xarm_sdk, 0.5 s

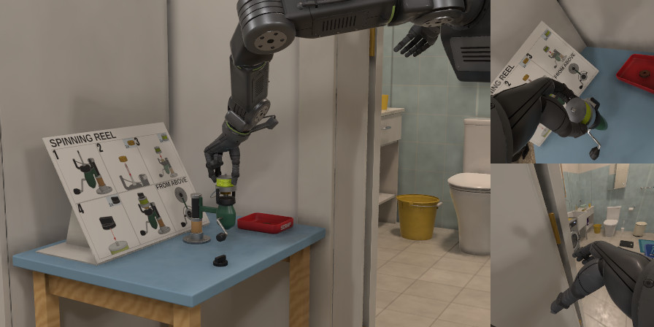R 491 -103 460, 59 47 -66, 64 -77 2, 81, tips 13 -10 103, 18 89 104, 3 90 105, -11 90 102, -24 88 86. L 520 399 161, -1 0 -100, -97 -23 1, 45, tips 13 -9 105, 20 -67 106, 5 -66 105, -8 -35 47, -18 -35 43. Base. Camera -831 1138 437, 85 -50 -16, -51 -86 0
right.set_servo_cartesian([491.1, -103.1, 459.7, 178.0, -48.9, 41.6])
right.set_gripper_position(850)
right.move_thumb(12.5, -10.4, 103.3)
right.move_index(17.8, 89.0, 104.3)
right.move_middle(3.3, 89.6, 105.3)
right.move_ring(-10.6, 89.9, 102.2)
right.move_little(-23.6, 87.9, 85.8)
left.set_servo_cartesian([519.8, 398.8, 160.7, 179.6, 0.1, -76.7])
left.set_gripper_position(472)
left.move_thumb(12.8, -9.3, 104.6)
left.move_index(20.0, -67.1, 105.6)
left.move_middle(5.5, -66.2, 105.4)
left.move_ring(-8.3, -35.1, 46.9)
left.move_little(-18.3, -35.4, 43.1)
base.move(0.0, 0.0, 0.0)

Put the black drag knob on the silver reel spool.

right.set_servo_cartesian([490.8, -103.1, 460.0, 178.0, -49.0, 41.6])
left.set_servo_cartesian([510.0, 403.1, 189.2, 184.8, 1.3, -75.8])
left.set_gripper_position(597)
left.move_thumb(12.8, -4.0, 104.6)
left.move_index(20.0, -73.5, 105.7)
left.move_middle(5.5, -73.4, 105.4)
left.move_ring(-8.3, -33.7, 53.5)
left.move_little(-18.3, -33.6, 46.8)
base.move(0.0, 0.1, 0.0)
